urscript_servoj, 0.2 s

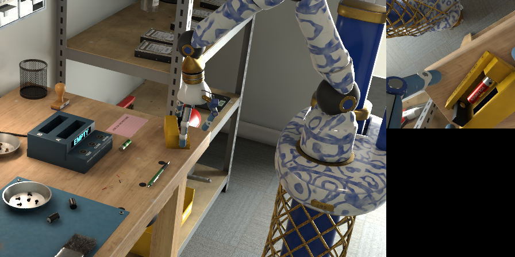R joints 51 24 -29 118 7 50 -21, 125 -353 40, -12 12 -98, 44 -88 -17, 117, tips 0 -22 146, 77 45 143, -77 44 144. Torso joints 526. Camera 1647 113 870, -85 -26 -46, -35 93 11
servoj([0.8964, 0.4114, -0.5061, 2.0527, 0.1254, 0.8765, -0.3621])
rq_move(44)
set_thumb([0.000, -0.022, 0.146])
set_index([0.077, 0.045, 0.143])
set_middle([-0.077, 0.044, 0.144])
set_torso([0.526])

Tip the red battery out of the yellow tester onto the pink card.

servoj([0.9249, 0.4992, -0.4903, 1.9239, 0.1438, 1.0137, -0.3706])
rq_move(45)
set_thumb([0.000, -0.021, 0.146])
set_index([0.077, 0.044, 0.143])
set_middle([-0.077, 0.045, 0.143])
